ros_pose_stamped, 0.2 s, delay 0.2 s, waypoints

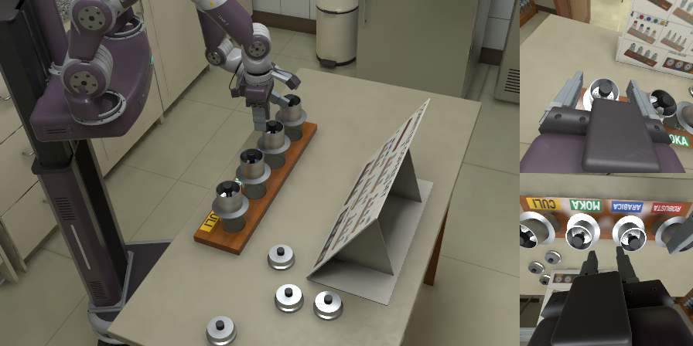R 446 -170 212, 0 0 -100, 24 97 0, 36. L 522 2 168, 83 -34 -45, -38 -92 0, 82. Base. Camera 482 -1380 1137, -3 74 -67, 100 -2 -7
right_pose: {position: {x: 0.4465, y: -0.1699, z: 0.2116}, orientation: {x: -0.120, y: -0.993, z: 0.001, w: 0.002}}
right_gripper: {position: 0.0362}
left_pose: {position: {x: 0.5222, y: 0.0022, z: 0.1678}, orientation: {x: 0.834, y: -0.166, z: 0.516, w: 0.103}}
left_gripper: {position: 0.0817}
base: {forward: 0.0000, left: 0.0000, turn_left: 0.000}

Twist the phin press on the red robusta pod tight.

right_pose: {position: {x: 0.4794, y: -0.0989, z: 0.2020}, orientation: {x: -0.087, y: -0.996, z: 0.001, w: 0.002}}
left_pose: {position: {x: 0.5228, y: 0.0016, z: 0.1240}, orientation: {x: 0.834, y: -0.164, z: 0.518, w: 0.098}}
